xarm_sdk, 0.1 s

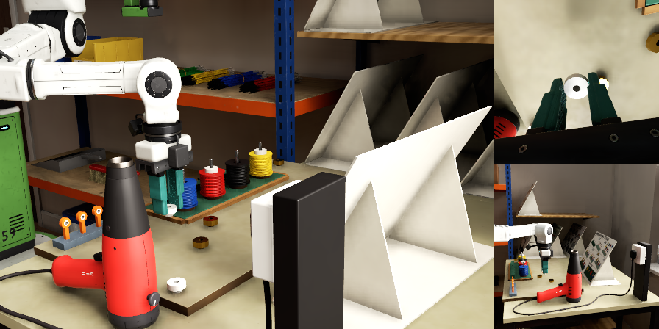R 827 -160 103, 1 0 -100, 1 100 0, 29. Base. Camera 1597 -908 484, -59 76 -28, 79 61 -3
arm.set_servo_cartesian([826.8, -160.1, 102.7, 179.9, 0.4, 179.5])
arm.set_gripper_position(262)
base.move(0.0, 0.0, 0.0)

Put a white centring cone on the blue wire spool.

arm.set_servo_cartesian([803.9, -128.0, 138.3, 179.9, 0.1, 179.5])
arm.set_gripper_position(0)
base.move(0.2, 0.0, 0.0)
